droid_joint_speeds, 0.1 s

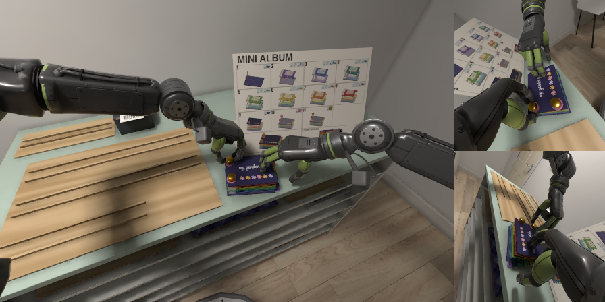R joints 76 56 -82 109 111 -44 -39, 439 -97 850, 7 26 -96, 18 95 27, 67, tips 15 6 124, 23 88 125, 6 87 125, -10 40 66, -21 39 59. L joints 110 35 -116 106 102 -36 7, 462 39 868, -5 -3 -100, -50 86 0, 23, tips 14 -27 124, 23 -65 125, 6 -66 124, -10 -43 56, -22 -42 51. Torso joints 299. Base. Head 6 46. Camera 99 8 1269, 70 7 -72, 10 -100 0

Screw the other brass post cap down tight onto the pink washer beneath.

[-0.02, -0.01, -0.01, -0.01, -0.01, 0.02, -0.01, 0.46, 0.000, 0.000, 0.000, 0.000, 0.000, 0.000, 0.011, 0.016, -0.003, 0.000, 0.000, 0.000, 0.000, 0.000, 0.000, 0.03, -0.05, 0.03, 0.38, -1.52, -0.35, 2.41, 0.76, 0.000, 0.000, 0.000, 0.000, 0.000, 0.000, 0.000, 0.000, 0.000, 0.000, 0.000, 0.000, 0.000, 0.000, 0.000, 0.010, 0.000, 0.000, 0.00, 0.00, 0.00]
